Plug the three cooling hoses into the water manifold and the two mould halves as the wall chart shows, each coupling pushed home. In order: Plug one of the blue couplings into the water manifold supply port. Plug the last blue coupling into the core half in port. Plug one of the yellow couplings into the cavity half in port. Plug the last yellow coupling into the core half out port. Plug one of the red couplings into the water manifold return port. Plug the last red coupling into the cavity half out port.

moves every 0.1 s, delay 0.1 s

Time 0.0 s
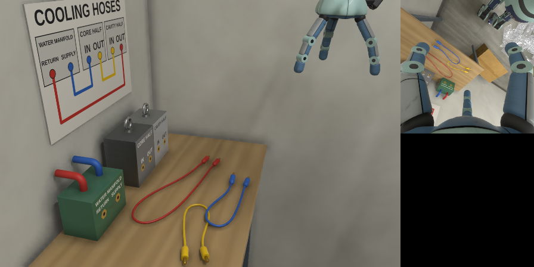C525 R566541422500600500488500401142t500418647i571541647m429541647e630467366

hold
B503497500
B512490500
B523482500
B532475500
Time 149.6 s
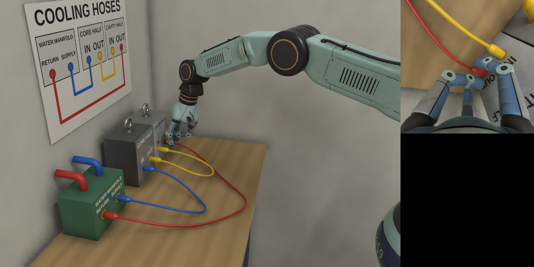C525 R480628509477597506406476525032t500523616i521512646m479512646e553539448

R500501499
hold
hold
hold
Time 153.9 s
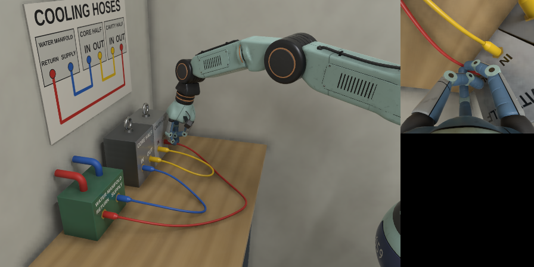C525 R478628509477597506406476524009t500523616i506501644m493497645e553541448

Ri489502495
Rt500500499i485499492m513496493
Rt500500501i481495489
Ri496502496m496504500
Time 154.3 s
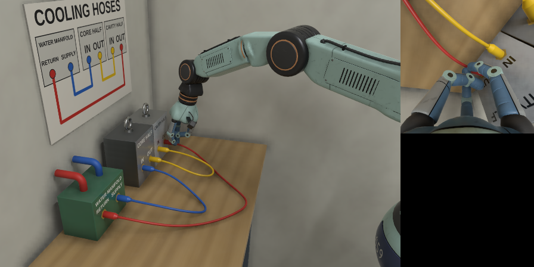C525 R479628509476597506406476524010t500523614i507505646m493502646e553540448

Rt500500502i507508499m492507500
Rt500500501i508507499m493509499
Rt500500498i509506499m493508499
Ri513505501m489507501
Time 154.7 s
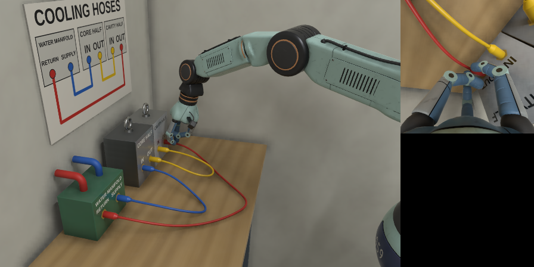C525 R479628509477597506406476524021t500523616i512511644m487509645e553539448

Ri509502502m492503502
Ri506500503
Ri501499502
Rt500500501
hold
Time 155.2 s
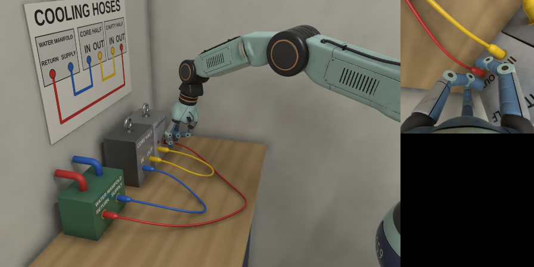C525 R479628509477597506406476524033t500523614i522513647m478513647e553539448

Rt500500502
Rt500500502
hold
R500499500
R500494499
R501486499
R504475498
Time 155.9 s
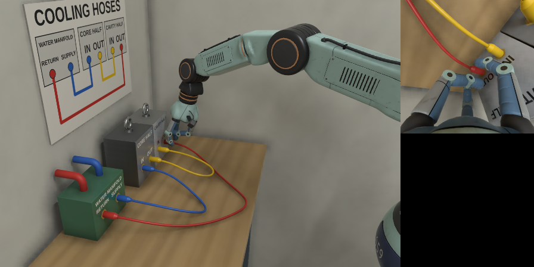C525 R479625508477597506406476524033t500523616i521513647m478513647e553537447

R509467498
R516460496
R523457494
R527457493
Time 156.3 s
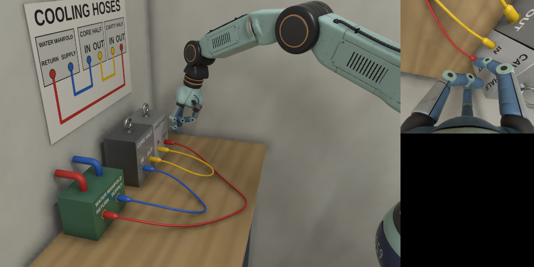C525 R486609507476597506406475524033t500524616i521513647m478513647e558521444

R530463492
R530472492
R529481492
R527491493499499499500
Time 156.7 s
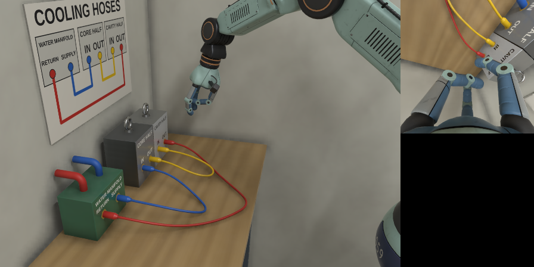C525 R499596503476597507406475524033t500523616i521513647m478513647e567504438

R523497494
R515500497
R508500499
hold
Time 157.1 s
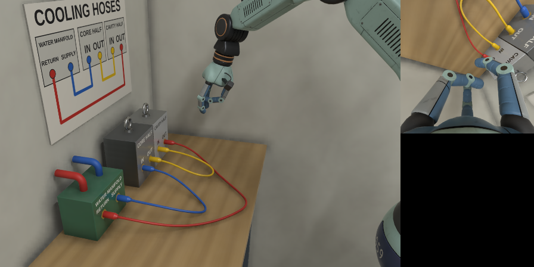C525 R506595502477597506406476523033t500524616i521513647m478513647e570500437

hold
hold
hold
R500500499
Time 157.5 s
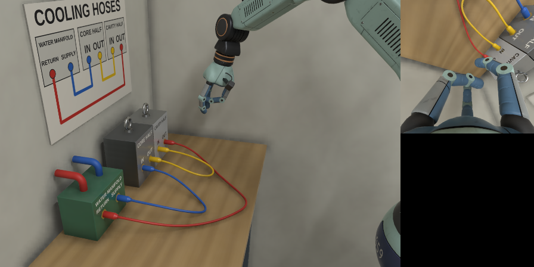C525 R506595502477597505406476523033t500523616i521513647m478513647e570500437

hold
hold
hold
hold
hold
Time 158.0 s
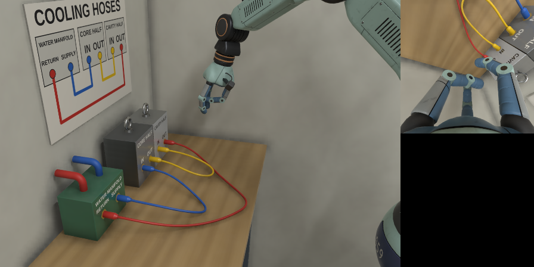C525 R506595502477597505406476523033t500523616i521513647m478513647e570500436

hold
hold
hold
hold
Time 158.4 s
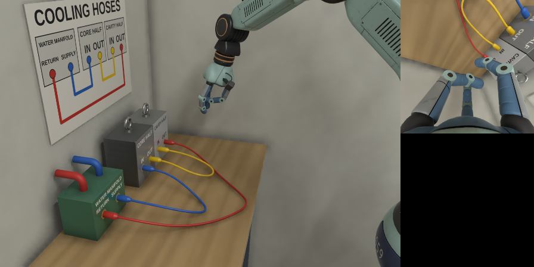C525 R506595502477597505406476523033t500523616i521513647m478513647e570500436

hold
hold
hold
hold
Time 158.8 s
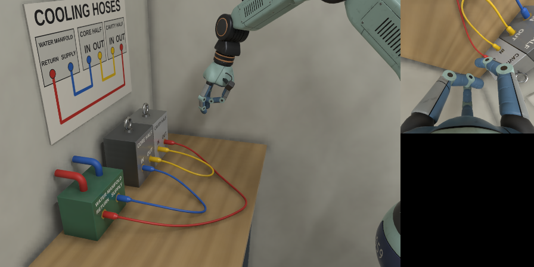C525 R506595502477597505406476523033t500524616i521513647m478513647e570500436

done
